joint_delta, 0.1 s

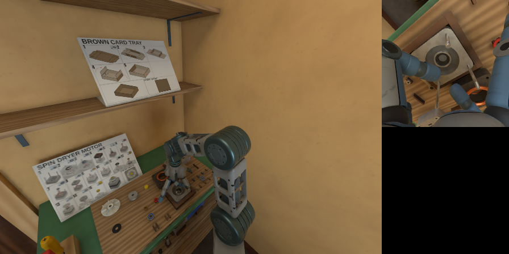R joints 34 -55 6 121 0 53 -9, 492 17 100, 1 0 -100, 87 50 1, 25, tips 0 -22 127, 115 0 146, 0 22 128, -113 0 147. Torso joints 585. Base. Camera 24 128 732, 80 -33 -50, -38 -93 0

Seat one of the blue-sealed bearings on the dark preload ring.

R478481467479496559458501t500500500i506500495m500500500r490500492 B500500500
